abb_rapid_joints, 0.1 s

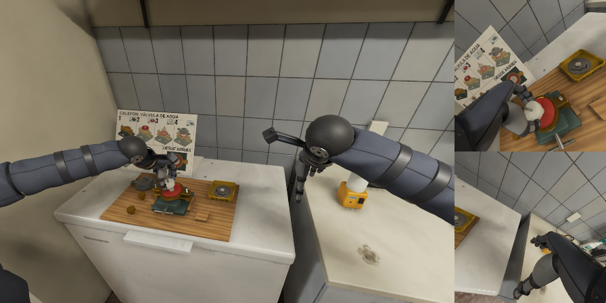R joints 91 17 -75 98 -123 97 -106, 561 5 222, 0 0 -100, 100 0 0, 96, tips 15 -12 123, 21 106 124, 4 106 125, -13 107 122, -28 104 102. L joints 107 85 -109 112 64 -61 48, 509 437 119, 0 0 -100, -97 -23 0, 38, tips 15 -18 125, 24 -71 125, 6 -71 125, -10 -42 57, -22 -41 51. Torso joints 669. Base. Camera 133 36 554, 78 35 -52, 40 -92 0
T_ROB_R: MoveAbsJ [91.5,16.8,-74.6,97.5,-123.3,97.3,-106.2], vmax, fine, tool0;
T_ROB_R: g_MoveTo 96.0;
T_ROB_R: Set_thumb [14.9,-12.0,123.1];
T_ROB_R: Set_index [21.1,105.6,124.2];
T_ROB_R: Set_middle [3.9,106.3,125.3];
T_ROB_R: Set_ring [-12.6,106.7,121.6];
T_ROB_R: Set_little [-28.2,104.4,102.2];
T_ROB_L: MoveAbsJ [106.8,84.6,-108.8,112.1,64.0,-60.7,48.4], vmax, fine, tool0;
T_ROB_L: g_MoveTo 37.7;
T_ROB_L: Set_thumb [15.3,-18.4,124.5];
T_ROB_L: Set_index [23.6,-70.9,125.3];
T_ROB_L: Set_middle [6.3,-71.4,125.2];
T_ROB_L: Set_ring [-9.7,-41.9,56.7];
T_ROB_L: Set_little [-21.9,-41.1,51.4];
Set_torso [669.1];
Set_base [0.0,0.0,0.0];

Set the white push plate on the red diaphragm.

T_ROB_R: MoveAbsJ [91.5,16.9,-74.6,97.6,-123.3,97.3,-106.1], vmax, fine, tool0;
T_ROB_L: MoveAbsJ [106.1,83.5,-109.0,112.3,63.0,-60.3,50.2], vmax, fine, tool0;
T_ROB_L: g_MoveTo 22.8;
T_ROB_L: Set_thumb [15.6,-26.5,123.5];
T_ROB_L: Set_index [22.9,-66.5,124.9];
T_ROB_L: Set_middle [6.2,-67.5,124.1];
T_ROB_L: Set_ring [-9.8,-42.1,56.6];
T_ROB_L: Set_little [-21.3,-40.4,52.1];
